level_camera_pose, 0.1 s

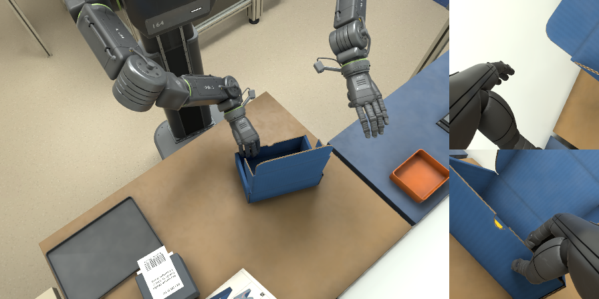R 33 883 466, 16 94 -30, 43 -34 -84, 0, tips 14 33 103, 18 44 105, 4 42 104, -10 39 102, -23 40 91. L 288 703 443, 23 88 -42, -3 44 90, 81, tips 13 31 88, 17 -110 90, 3 -111 90, -11 -111 87, -26 -105 70. Base. Camera 938, -5 88 47, 100 6 0
R508721367516594470543466416000t500500500i500500500m500500500r500500500l500500500 L572676361523588458497544590081t500500500i500500500m500500500r500500500l500500500 B500500500

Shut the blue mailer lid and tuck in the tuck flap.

R505721364518594472551466421000t502525487i498483492m500494497r501496498l500499500 Ll500499499
